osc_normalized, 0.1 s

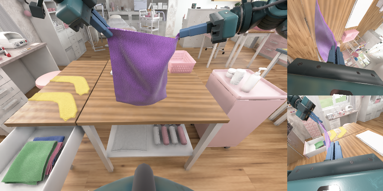R 512 -124 1201, 30 91 -28, 95 -30 5, 3. L 498 108 1207, 51 -46 -73, 82 1 57, 3. Base. Head 0 40. Camera 114 0 1280, 77 0 -64, 0 -100 0

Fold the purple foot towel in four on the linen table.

[0.000, 0.001, -0.001, 0.072, 0.089, -0.017, 0.99, 0.000, 0.000, 0.000, 0.000, 0.000, 0.000, 1.00, 0.000, 0.000, 0.000, 0.000, 0.000]
